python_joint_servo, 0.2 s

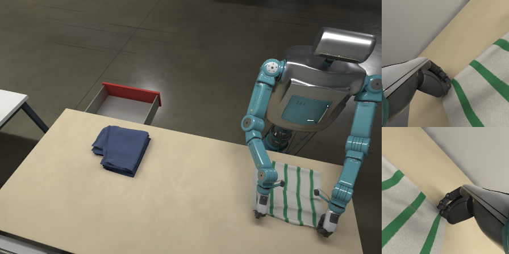R joints 54 9 -39 52 17 -56 28, 661 -159 833, 0 0 -100, 100 0 0, 0, tips 17 46 120, 28 52 124, 5 54 123. L joints 54 4 -37 48 12 -56 29, 664 131 834, 1 0 -100, -100 0 -1, 0, tips 17 -46 120, 20 -58 124, 4 -54 123. Torso joints 339. Base. Camera 1052 -418 1951, -59 -15 -80, -25 97 1
right.servo_j([0.936, 0.158, -0.681, 0.912, 0.291, -0.977, 0.491])
right.gripper.move(0.000)
right.move_thumb(0.017, 0.046, 0.120)
right.move_index(0.028, 0.052, 0.124)
right.move_middle(0.005, 0.054, 0.123)
left.servo_j([0.950, 0.068, -0.638, 0.842, 0.205, -0.972, 0.502])
left.gripper.move(0.000)
left.move_thumb(0.017, -0.046, 0.120)
left.move_index(0.020, -0.058, 0.124)
left.move_middle(0.004, -0.054, 0.123)
torso.move(0.339)
base.move(0.000, 0.000, 0.000)

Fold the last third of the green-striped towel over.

right.servo_j([0.934, 0.157, -0.681, 0.909, 0.291, -0.976, 0.491])
right.move_thumb(0.019, 0.066, 0.110)
right.move_index(0.020, 0.038, 0.118)
right.move_middle(0.005, 0.048, 0.120)
left.servo_j([0.952, 0.066, -0.638, 0.831, 0.207, -0.968, 0.499])
left.move_thumb(0.018, -0.066, 0.110)
left.move_index(0.020, -0.040, 0.117)
left.move_middle(0.005, -0.049, 0.120)
